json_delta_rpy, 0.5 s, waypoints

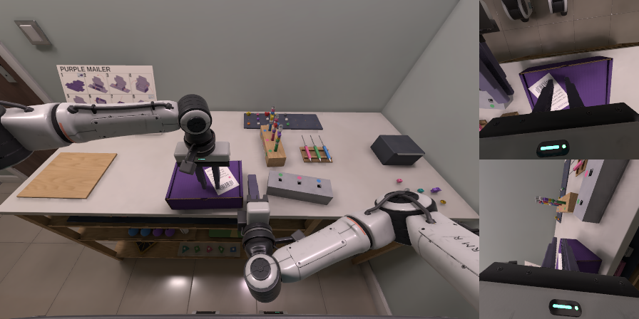R 448 -37 894, 97 2 -24, -24 0 -97, 12. L 449 90 875, 3 0 -100, -1 100 0, 30. Base. Head 0 48. Camera 148 0 1325, 67 0 -74, 0 -100 0

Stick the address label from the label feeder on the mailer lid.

{"right": {"position": {"x": 0.4, "y": -0.3, "z": -0.6}}, "left": {"position": {"x": -5.9, "y": -0.5, "z": -13.9}, "rotation": {"roll": 0.1, "pitch": 0.4, "yaw": 0.0}}, "head": {"pan": -0.1, "tilt": -0.1}}
